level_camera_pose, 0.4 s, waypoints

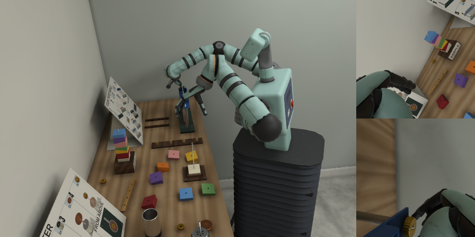R -37 699 1711, 54 81 24, -41 0 91, 21, tips 12 16 105, 13 62 106, 6 37 62. L 6 526 1007, 0 98 -21, 100 -1 -6, 81, tips 13 10 103, 18 -89 104, 3 -90 105. Base. Camera 1748, -4 47 88, 100 9 0
R491675678554581524459500591021t500500500i500500500m500500500 L501631502500598479600499494081t500500500i500500500m500500500 B500500500

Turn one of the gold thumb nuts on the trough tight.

R490675677545581538435501576020t501500500m500500499
